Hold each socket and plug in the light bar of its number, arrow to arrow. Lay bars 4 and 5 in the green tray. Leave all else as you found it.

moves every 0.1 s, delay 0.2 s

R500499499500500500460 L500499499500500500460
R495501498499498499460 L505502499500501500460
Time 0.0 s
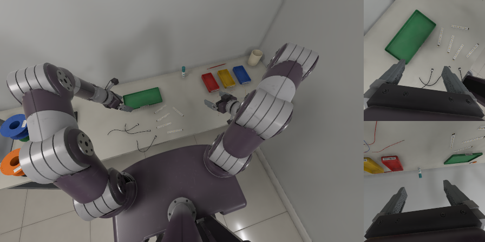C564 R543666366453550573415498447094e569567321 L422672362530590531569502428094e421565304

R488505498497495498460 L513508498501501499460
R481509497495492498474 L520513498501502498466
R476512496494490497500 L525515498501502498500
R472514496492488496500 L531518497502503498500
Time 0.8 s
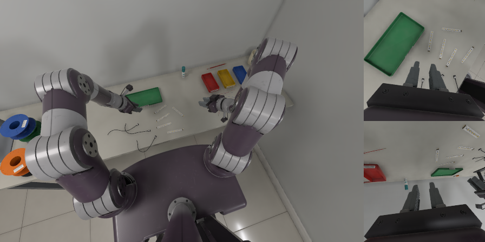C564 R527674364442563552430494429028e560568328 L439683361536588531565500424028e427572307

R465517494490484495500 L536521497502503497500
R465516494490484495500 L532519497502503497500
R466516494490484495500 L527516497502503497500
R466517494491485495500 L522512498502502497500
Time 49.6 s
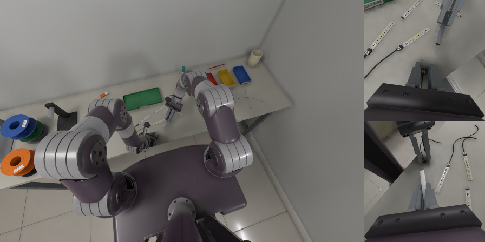C564 R479704350459567438416500555011e514611345 L460711329525582552591500458022e445594302

hold
L500500500500500500478
hold
hold
L501500499
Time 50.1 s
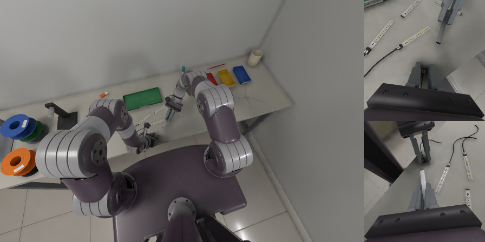C564 R478704350459567438416500555011e514611345 L460711329525582552591500458022e445595302

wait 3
R494502496500499499500 L501494499500502500500
R488505493 L501488499500505500500
R486506489 L501487499500507500500
R487505487 L501490499500507500500
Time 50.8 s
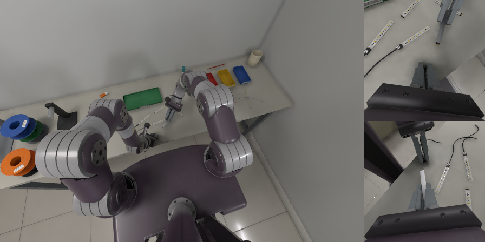C564 R478705350460567438416500554011e513611345 L460710329525582552590500457011e445594302

R490503486 L501493499500507500500
R494501487 L501495500500506500500
R498500491 L501497499
R500499497
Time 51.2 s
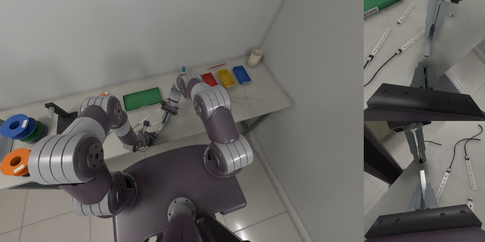C564 R472707345460567437416501554011e509612343 L460706329530582549585500448011e442589302

hold
hold
hold
hold
L501500499
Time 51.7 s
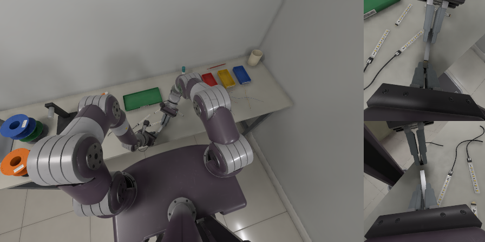C564 R472707343460567438416501554011e509612342 L460705328531582548584500445011e442589302

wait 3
R498500497
R496500494499501500500
R496500494
R497499496
